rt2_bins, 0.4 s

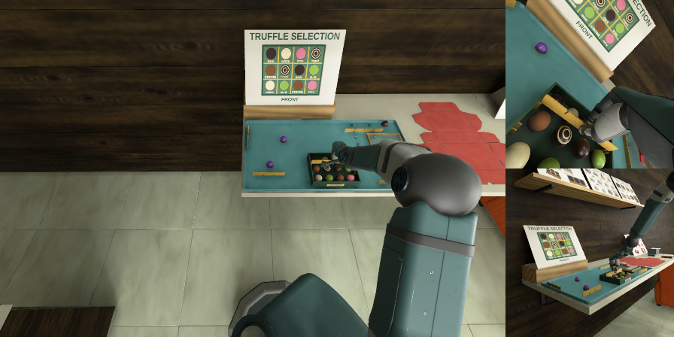R 548 447 55, 12 0 -99, 67 73 8, 0, tips 16 40 124, 17 52 125, 6 45 63. Base. Head 55 58. Camera -20 230 797, 30 43 -85, 82 -57 0

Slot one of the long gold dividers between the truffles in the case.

0 128 127 117 128 128 128 255 128 128 128 128 128 128 128 128 128 128 128 128 128 128
